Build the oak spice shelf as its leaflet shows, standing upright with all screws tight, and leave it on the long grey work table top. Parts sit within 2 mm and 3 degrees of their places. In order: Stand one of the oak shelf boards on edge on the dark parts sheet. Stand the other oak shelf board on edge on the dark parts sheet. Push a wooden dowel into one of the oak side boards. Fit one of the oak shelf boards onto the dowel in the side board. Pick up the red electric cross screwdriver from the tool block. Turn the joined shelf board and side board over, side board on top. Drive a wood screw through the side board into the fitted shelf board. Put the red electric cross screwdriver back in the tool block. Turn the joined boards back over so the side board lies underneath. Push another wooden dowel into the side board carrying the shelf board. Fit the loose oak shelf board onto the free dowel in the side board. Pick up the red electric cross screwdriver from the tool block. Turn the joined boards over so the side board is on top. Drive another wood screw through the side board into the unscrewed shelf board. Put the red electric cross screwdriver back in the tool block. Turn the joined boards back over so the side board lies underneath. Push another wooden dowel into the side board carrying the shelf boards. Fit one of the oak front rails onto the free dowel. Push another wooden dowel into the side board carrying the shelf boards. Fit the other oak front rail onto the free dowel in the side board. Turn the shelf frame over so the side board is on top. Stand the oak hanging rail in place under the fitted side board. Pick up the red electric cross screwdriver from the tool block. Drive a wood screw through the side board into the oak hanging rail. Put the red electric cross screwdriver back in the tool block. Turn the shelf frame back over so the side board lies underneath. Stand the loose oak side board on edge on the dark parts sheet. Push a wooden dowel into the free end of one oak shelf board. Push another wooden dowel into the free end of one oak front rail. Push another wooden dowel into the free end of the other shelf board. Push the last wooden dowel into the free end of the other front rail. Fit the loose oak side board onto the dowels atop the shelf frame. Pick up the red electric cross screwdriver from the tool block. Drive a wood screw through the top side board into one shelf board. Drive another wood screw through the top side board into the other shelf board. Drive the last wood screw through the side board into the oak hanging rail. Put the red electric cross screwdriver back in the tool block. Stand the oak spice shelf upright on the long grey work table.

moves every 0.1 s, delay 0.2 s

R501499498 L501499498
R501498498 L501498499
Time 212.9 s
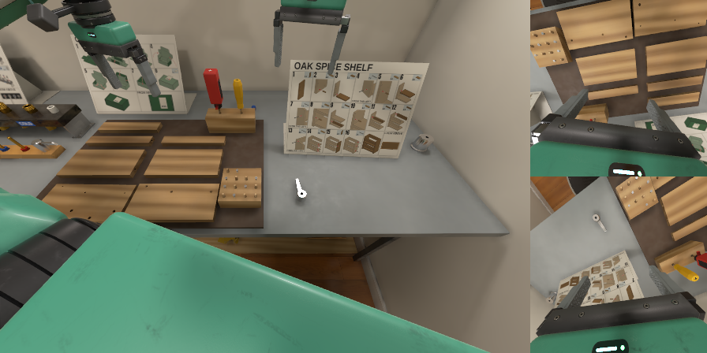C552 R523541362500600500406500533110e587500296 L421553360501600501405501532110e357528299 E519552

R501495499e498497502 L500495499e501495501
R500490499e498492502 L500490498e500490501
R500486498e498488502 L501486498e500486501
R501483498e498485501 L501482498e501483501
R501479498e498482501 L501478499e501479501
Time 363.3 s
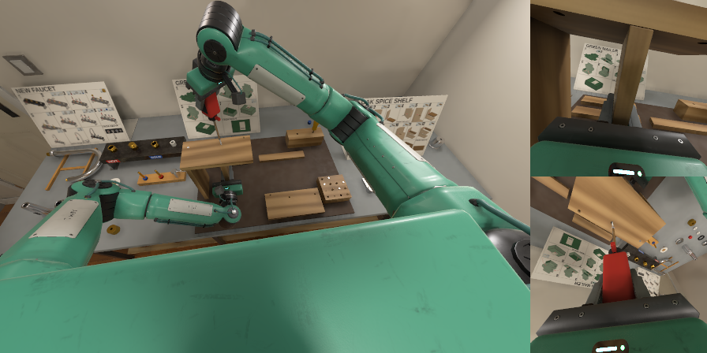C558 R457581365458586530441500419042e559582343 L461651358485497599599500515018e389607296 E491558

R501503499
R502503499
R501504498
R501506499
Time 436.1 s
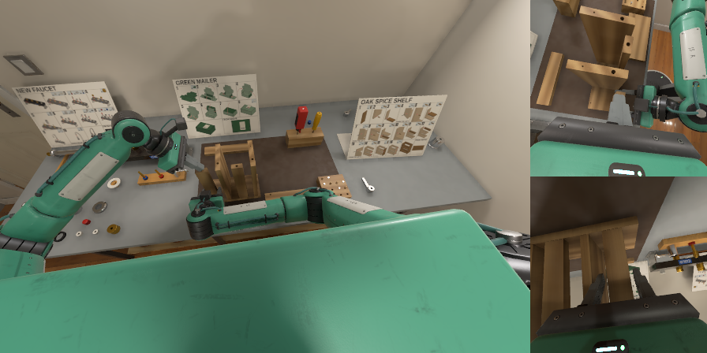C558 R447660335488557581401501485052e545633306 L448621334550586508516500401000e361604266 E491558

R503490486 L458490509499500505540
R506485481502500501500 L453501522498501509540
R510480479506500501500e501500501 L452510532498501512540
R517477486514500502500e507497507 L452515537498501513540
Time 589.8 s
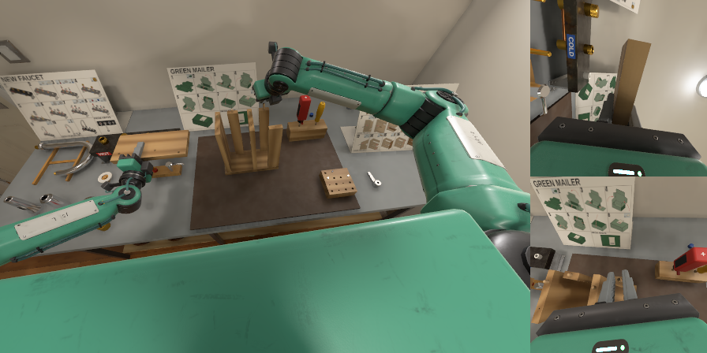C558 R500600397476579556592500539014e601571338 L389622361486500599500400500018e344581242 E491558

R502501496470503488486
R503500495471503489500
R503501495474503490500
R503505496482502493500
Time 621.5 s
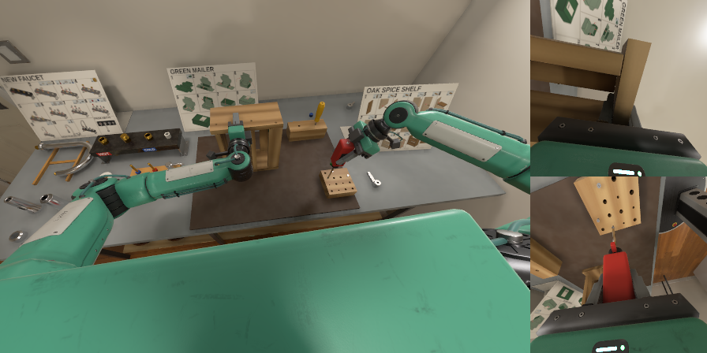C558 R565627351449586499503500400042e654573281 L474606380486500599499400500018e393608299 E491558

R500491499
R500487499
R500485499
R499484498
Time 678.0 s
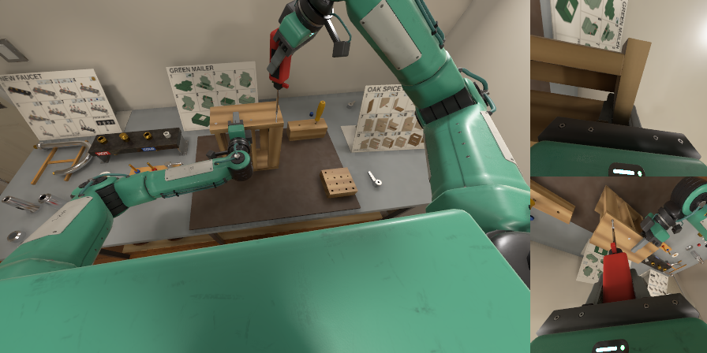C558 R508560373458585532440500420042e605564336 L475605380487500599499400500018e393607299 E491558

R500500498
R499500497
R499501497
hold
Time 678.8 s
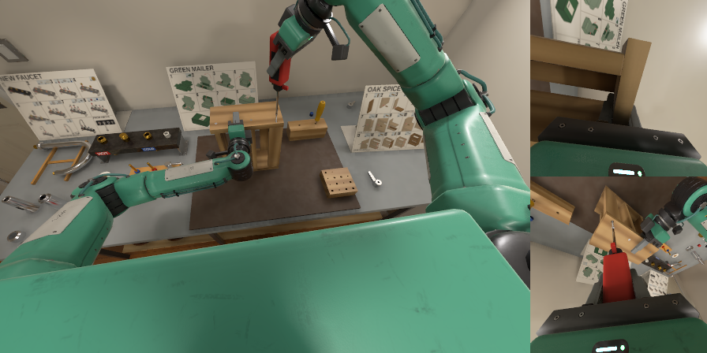C558 R508561373458585532440500420042e606565336 L475605380487500599499400500018e393607299 E491558

R500499498
hold
R499500498
R499501498
R499503498
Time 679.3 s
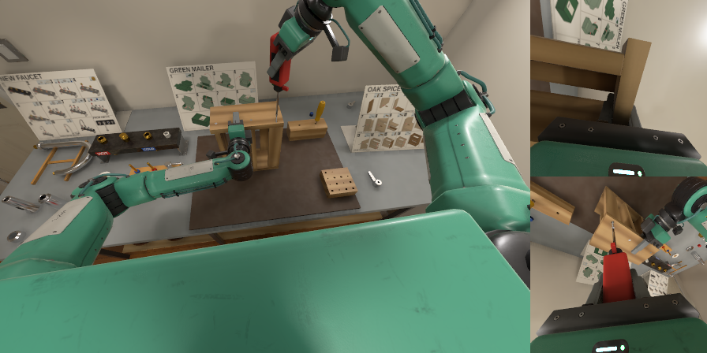C558 R508561373458585532440500420042e606566336 L475605380487500599499400500018e393607299 E491558

R500503498
R500503498
R499504498
R499506498
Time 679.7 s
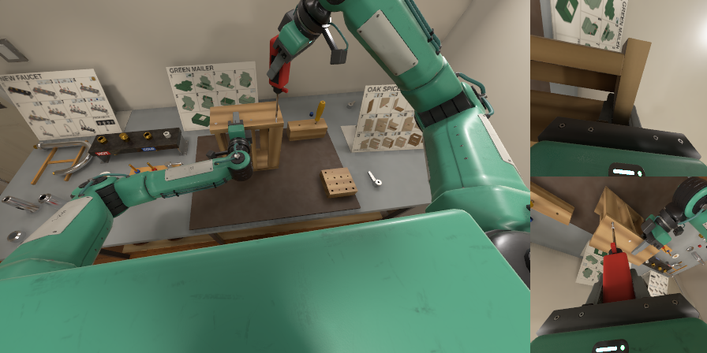C558 R508563373458585532440500420042e606566336 L475605380487500599499400500018e393607299 E491558

R499507499
R499509500499500500500e501503499
R499510500
R499511499
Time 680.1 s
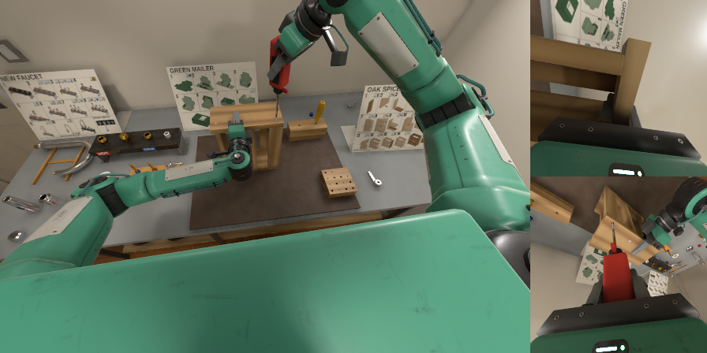C558 R508563373457584532441501420042e607567336 L475605380487500599499400500018e393607299 E491558

R498511500
R498511500
hold
hold
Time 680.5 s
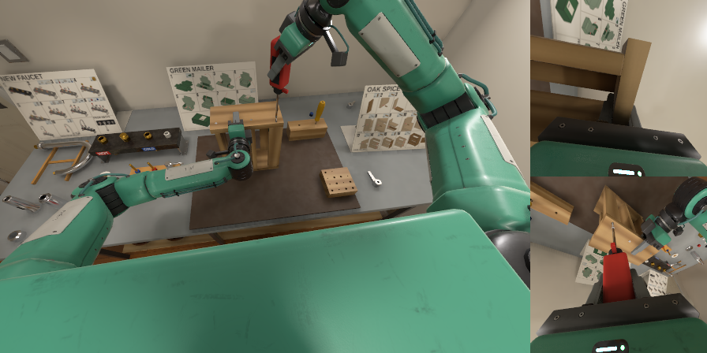C558 R508563373457584532441500419042e607567336 L475605380487500599499400500018e393607299 E491558

hold
hold
hold
hold
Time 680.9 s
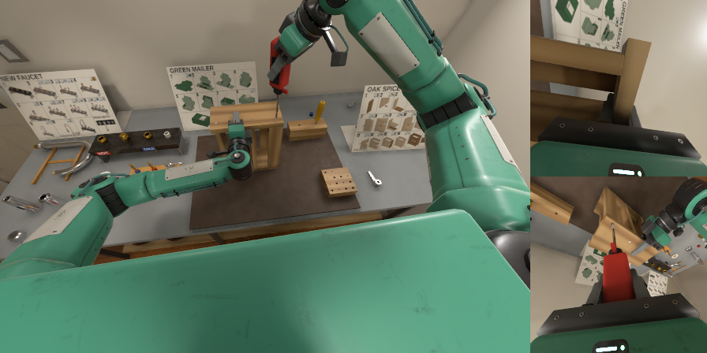C558 R508564373457585532441500419042e607567336 L475605380487500599499400500018e393607299 E491558

hold
hold
R498508500
hold
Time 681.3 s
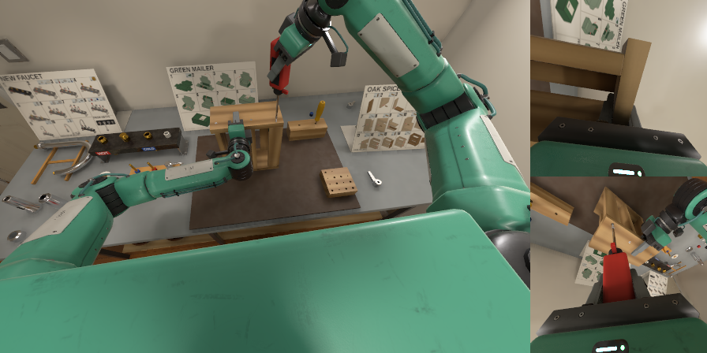C558 R508564373457585531441500419042e607567336 L475605380487500599499400500018e393607299 E491558

hold
hold
hold
R498508499
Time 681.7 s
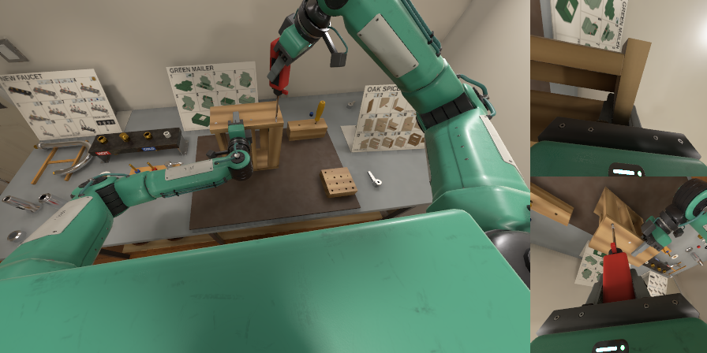C558 R508564373457585531441500419042e607567336 L475605380487500599499400500018e393607299 E491558

R498509500
R498510500
R498512500
R498513500
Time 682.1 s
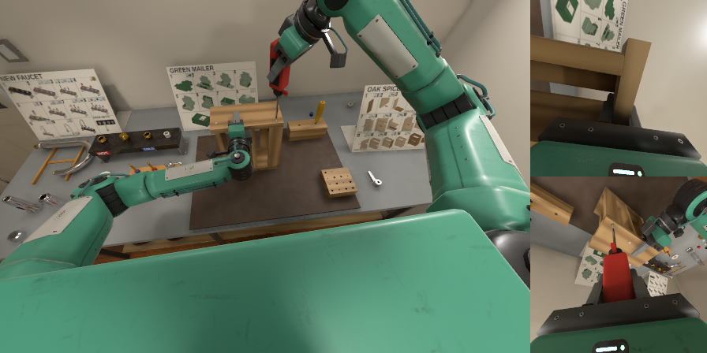C558 R508565373457585531441500419042e607567336 L475605380487500599499400500018e393607299 E491558

R498514500
R498514501
R498514501
hold
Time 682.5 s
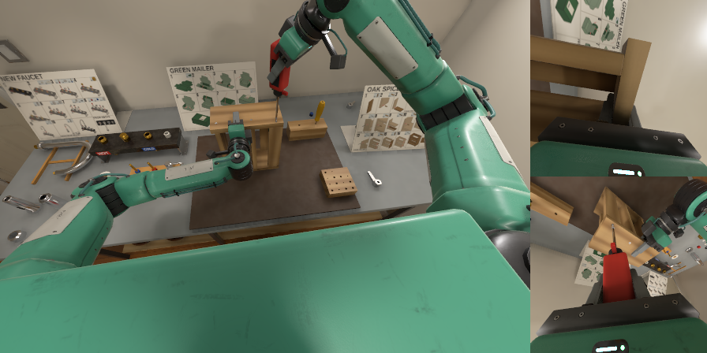C558 R508565373457585532441500419042e607567336 L475605381487500599499400500018e393607299 E491558

R498514501
hold
R498514501
hold
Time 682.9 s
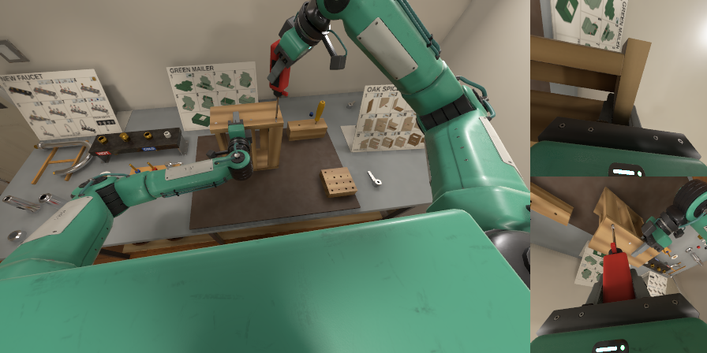C558 R508565373457585531441500419042e608568336 L475605381487500599499400500018e393607300 E491558

R498514500
hold
R498514501
hold
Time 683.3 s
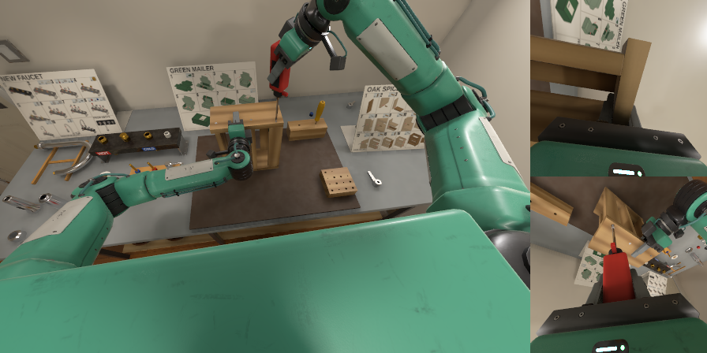C558 R508566373457585531441500419042e608568336 L475605381487500599499400500018e393607300 E491558

R498514501
hold
R498514500
hold
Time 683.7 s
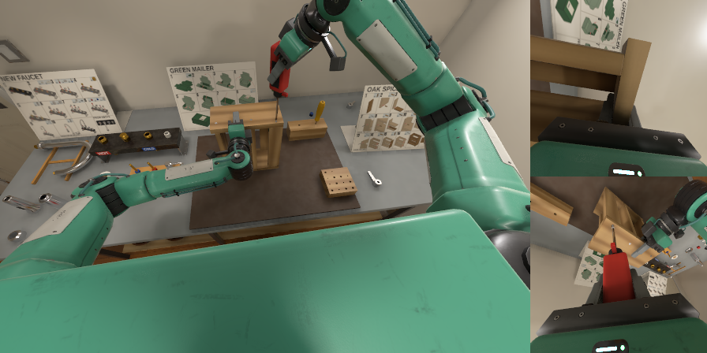C558 R508566373457585531441500419042e608568336 L475605381487500599499400500018e393607300 E491558

R498514501
R498514501
hold
R498514501
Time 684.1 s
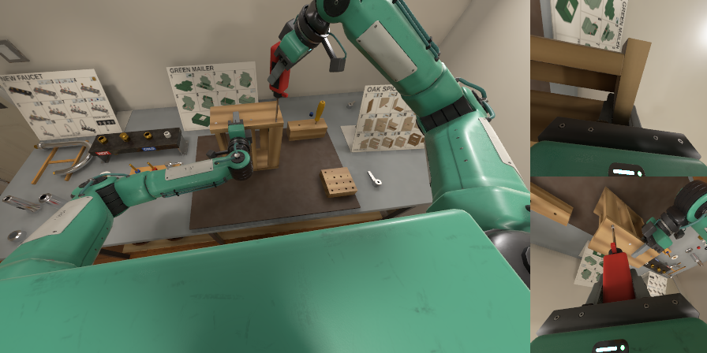C558 R508566373457585531442500419042e608568335 L475605381487500599499400500018e393607300 E491558

R498514501
hold
R498514501
hold
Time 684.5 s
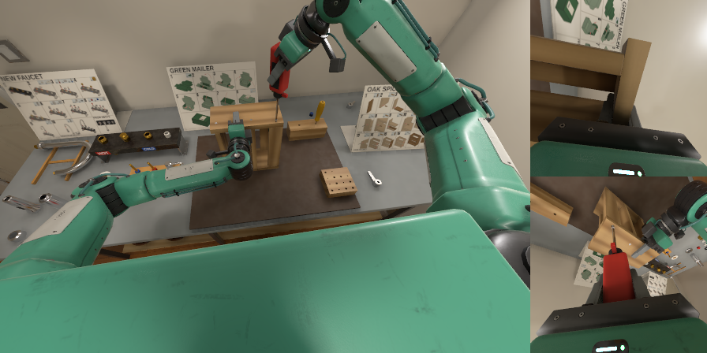C558 R508567373457585531442500419042e608568335 L475605381487500599499400500018e393607300 E491558

R498514500
R498514500
R498514501
R498514501
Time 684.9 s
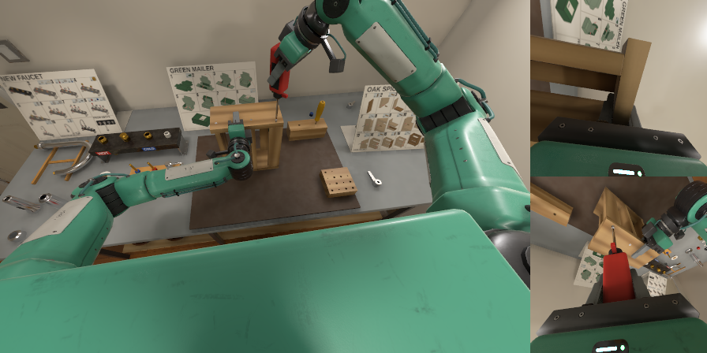C558 R508567373457585531442500419042e608569335 L475605381487500599499400500018e393607300 E491558

R498514501
hold
R498514501
R498514501
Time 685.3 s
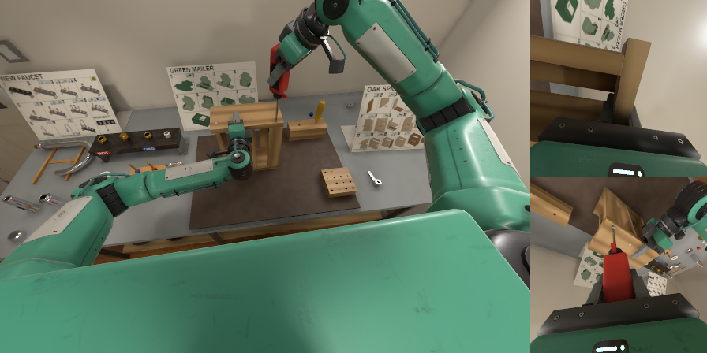C558 R508567373457585531442500419042e608569335 L475605381487500599499400500018e393607300 E491558

R498515501
hold
hold
hold
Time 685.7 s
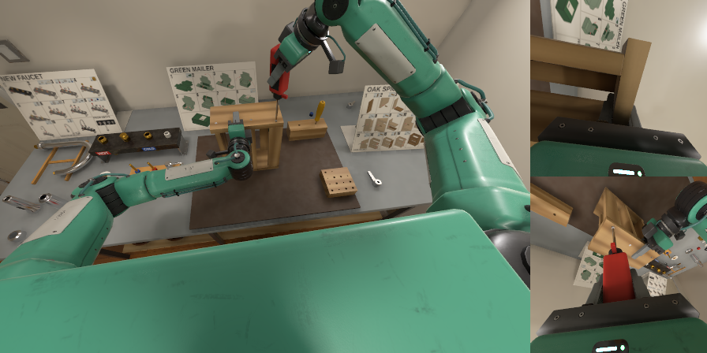C558 R508568373457585531442500419042e608569335 L475605381487500599499400500018e393607300 E491558

R498515501
hold
hold
R498515501
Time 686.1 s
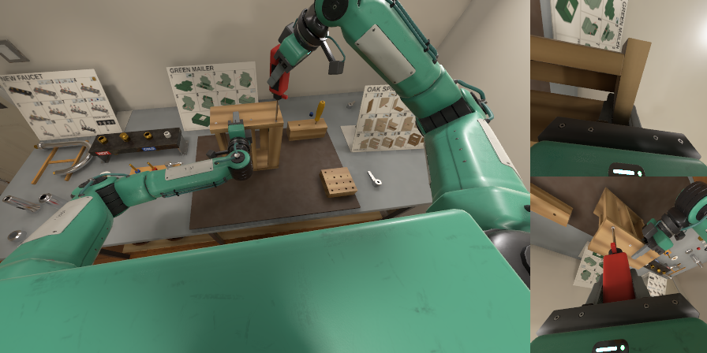C558 R508568373457585531442500419042e608569335 L475605381487500599499400500018e393607300 E491558

hold
R498515501
hold
R498515501
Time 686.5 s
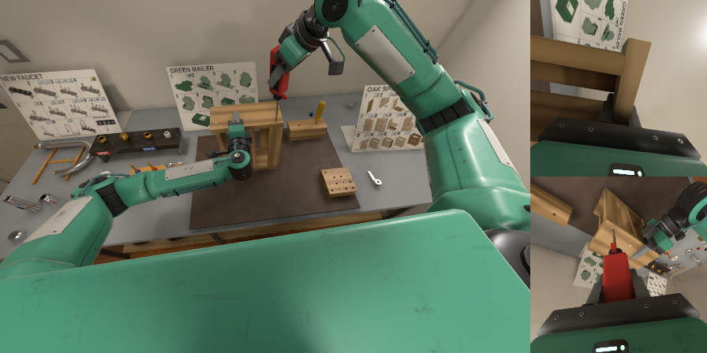C558 R508568373457585531442500418042e608569335 L475605381487500599499400500018e393607300 E491558

hold
R498515501
R498515501
R498515501
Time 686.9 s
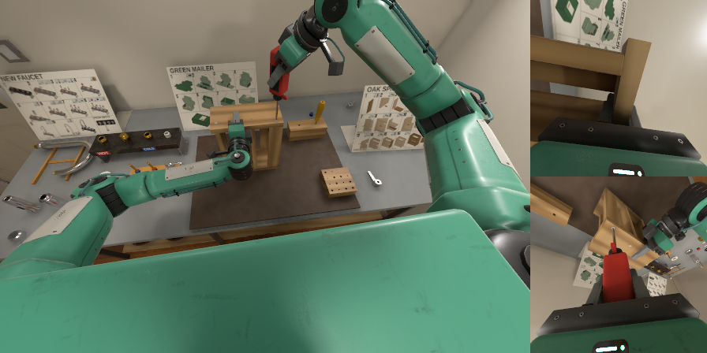C558 R508568373457585531442500418042e608569335 L475605381487500599499400500018e393607300 E491558

R498516501
hold
hold
R498517501
hold
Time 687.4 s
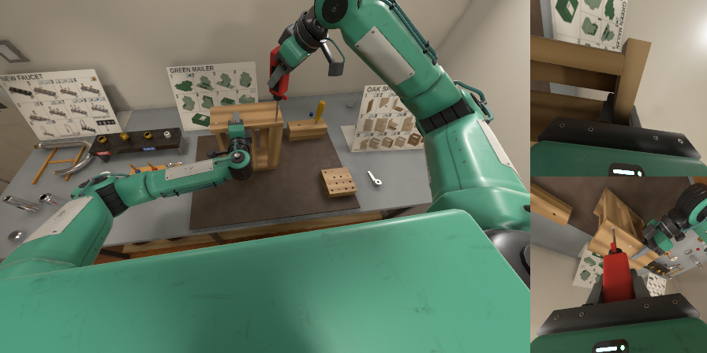C558 R508569373456585531442500418042e608570335 L475605381487500599499400500018e393607300 E491558

hold
R498518502
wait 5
R498519501
hold
hold
R497520502
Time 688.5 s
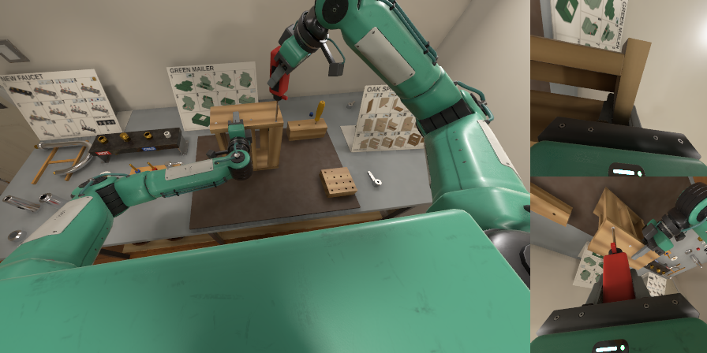C558 R508569373456584531443500418042e609570335 L475605381487500599499400500018e393607300 E491558

hold
hold
R498521502
hold
hold
